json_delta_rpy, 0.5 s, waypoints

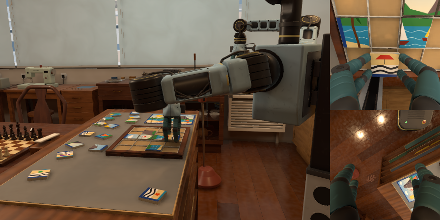R 412 -412 265, 0 0 -100, 0 100 0, 112, tips 19 -66 131, 19 66 131, -19 66 131, -19 -66 131. L 411 147 59, 0 0 -100, 51 -86 0, 50, tips 19 33 131, 19 -34 131, -19 -34 131, -19 33 131. Base. Camera -234 952 397, 63 -74 -22, -77 -64 -2

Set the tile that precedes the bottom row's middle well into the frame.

{"right": {"position": {"x": 0.3, "y": 0.7, "z": 0.0}, "rotation": {"roll": 0.0, "pitch": -0.1, "yaw": 0.0}}, "left": {"position": {"x": -0.5, "y": 0.8, "z": -16.5}, "rotation": {"roll": 0.0, "pitch": 0.0, "yaw": 0.2}, "grip": 0.32, "thumb": {"thumb_x": 0.0, "thumb_y": -12.1, "thumb_z": -2.3}, "index": {"index_x": 0.0, "index_y": 21.0, "index_z": -4.8}, "middle": {"middle_x": 0.0, "middle_y": 21.6, "middle_z": -4.9}, "ring": {"ring_x": 0.0, "ring_y": -19.3, "ring_z": -4.7}}, "base": {"forward": 0.0, "left": -0.1, "turn_left": 0.0}}
